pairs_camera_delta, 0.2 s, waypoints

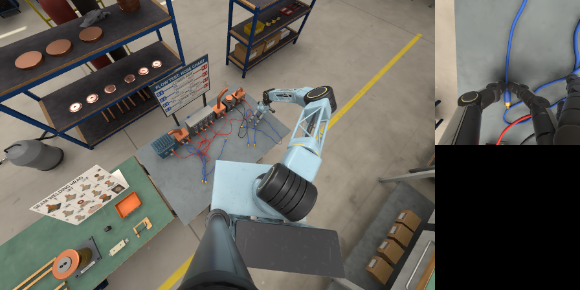R 401 -280 1368, 0 38 93, -65 70 -28, 0, tips 0 -14 177, 30 117 163, 0 9 179, -30 119 162. Base. Head 5 68. Camera 1182, 0 -38 -92

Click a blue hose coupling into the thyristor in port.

position x=+1 y=+1 z=-4 rotation rx=-0.2 ry=-0.2 rz=+0.0 thumb thumb_x=+0 thumb_y=+24 thumb_z=-12 index index_x=+0 index_y=-8 index_z=+5 middle middle_x=+0 middle_y=-34 middle_z=-19 ring ring_x=+0 ring_y=-8 ring_z=+6 | base forward=+0 left=+0 turn_left=+0.0 | head pan=-0.1 tilt=-0.1
